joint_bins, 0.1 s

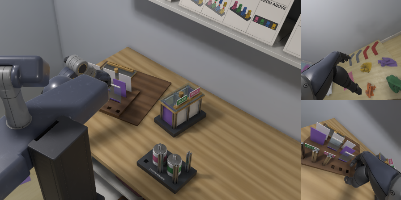R joints 7 49 68 115 -54 -85 -3, 225 -571 156, -1 0 -100, -17 -98 0, 23, tips 15 20 124, 15 73 126, 7 43 74, -10 40 66, -21 39 59. L joints -58 79 38 77 -59 -98 0, 545 -43 338, 0 0 -100, -100 0 0, 96, tips 15 12 123, 21 -106 124, 4 -106 125, -13 -107 122, -28 -104 102. Torso joints 577. Base. Camera -668 465 1292, 39 -64 -66, -85 -53 1

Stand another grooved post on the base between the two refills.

131 132 124 117 131 130 125 61 128 128 128 128 128 128 128 128 128 128 128 128 128 128 128 128 128 128 128 128 128 128 255 128 128 128 128 128 128 128 128 128 128 128 128 128 128 128 128 128 128 128
